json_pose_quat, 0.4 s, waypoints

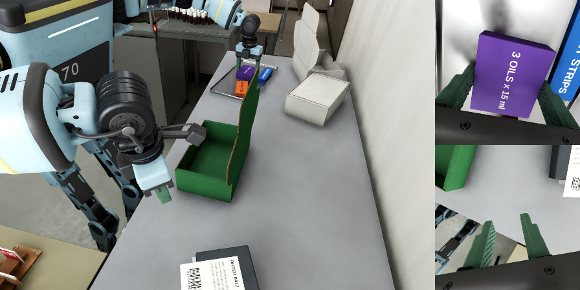R 532 -265 202, 0 19 -98, 71 -69 -14, 34. L 430 618 30, 0 0 -100, 100 -8 0, 77. Base. Camera 756 -536 600, -29 70 -65, 92 38 1
{"right": {"position": [0.532, -0.265, 0.202], "rotation": [0.090, -0.919, -0.383, -0.037], "gripper": 0.034}, "left": {"position": [0.430, 0.618, 0.030], "rotation": [0.001, 0.734, 0.679, 0.002], "gripper": 0.077}, "base": [0.000, 0.000, 0.000]}

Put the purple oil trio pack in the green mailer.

{"left": {"position": [0.430, 0.616, 0.068], "rotation": [0.002, 0.736, 0.677, 0.002], "gripper": 0.075}}
